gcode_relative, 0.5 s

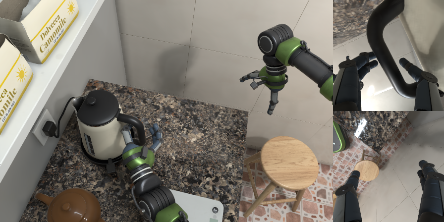R 671 -221 71, 19 0 -98, 98 0 19, 126, tips 0 -75 146, 12 74 147, -12 74 147. L 733 199 132, 79 -59 -18, 59 65 47, 47, tips 0 33 146, 12 -31 147, -12 -31 147. Camera 351 380 869, 45 -30 -84, -53 -85 3

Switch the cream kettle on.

T2 G91 G1 X-46.4 Y40.4 Z7.3 A-4.7 B4.1 C1.0 S60.4
